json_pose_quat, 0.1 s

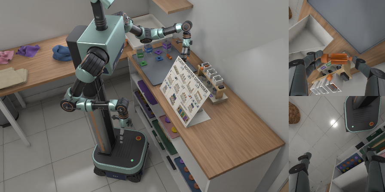R 206 -280 40, 0 -11 -99, 9 99 -11, 126, tips 0 -75 146, 12 74 147, -12 74 147. L 514 385 183, 7 -32 -95, 25 92 -29, 73, tips 0 46 145, 12 -43 147, -12 -45 147. Base. Camera 600 -1161 1315, -19 68 -71, 97 22 -6
{"right": {"position": [0.206, -0.280, 0.040], "rotation": [0.005, 0.043, 0.997, -0.056], "gripper": 0.126, "thumb": [0.000, -0.075, 0.146], "index": [0.012, 0.074, 0.147], "middle": [-0.012, 0.074, 0.147]}, "left": {"position": [0.514, 0.385, 0.183], "rotation": [0.056, 0.120, 0.979, -0.154], "gripper": 0.073, "thumb": [0.000, 0.046, 0.145], "index": [0.012, -0.043, 0.147], "middle": [-0.012, -0.045, 0.147]}, "base": [0.000, 0.000, 0.000]}

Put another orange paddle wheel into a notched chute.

{"right": {"position": [0.206, -0.279, 0.040], "rotation": [0.004, 0.043, 0.998, -0.055]}, "left": {"position": [0.574, 0.368, 0.210], "rotation": [0.117, 0.227, 0.959, -0.125], "gripper": 0.058, "thumb": [0.000, 0.038, 0.145], "index": [0.012, -0.037, 0.146], "middle": [-0.012, -0.036, 0.146]}}
